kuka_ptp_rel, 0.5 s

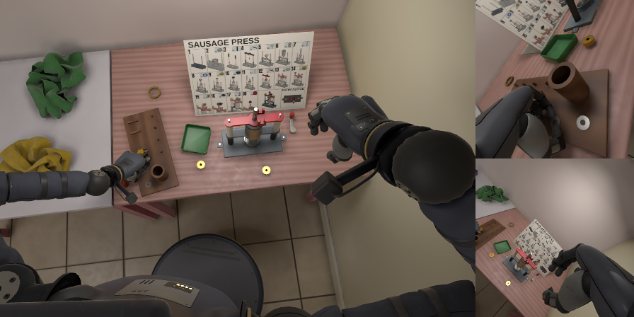R joints 112 68 -63 119 105 -93 30, 401 -240 1352, 0 0 -100, 88 48 0, 33, tips 15 23 125, 24 71 125, 6 71 125, -10 41 66, -22 39 59. L joints 56 57 -114 102 -5 -29 87, 417 239 766, 0 0 -100, -91 42 0, 6, tips 18 -31 107, 18 -60 108, 6 -44 69, -10 -40 61, -21 -40 55. Torso joints 799. Base. Camera 208 -124 1869, 26 4 -96, 15 -99 0

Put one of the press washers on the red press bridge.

R: PTP_REL {A1 0.03, A2 0.04, A3 0.04, A4 -0.13, A5 0.06, A6 -0.06, A7 -0.12}
L: PTP_REL {A1 8.13, A2 0.39, A3 -3.87, A4 5.48, A5 7.63, A6 -3.17, A7 -3.69}
L: GRIP(0.0)
L: SET_middle({middle_x 0.0, middle_y -0.1, middle_z -4.2})
L: SET_ring({ring_x 0.1, ring_y -0.4, ring_z -3.1})
L: SET_little({little_x -0.5, little_y -1.0, little_z -2.4})
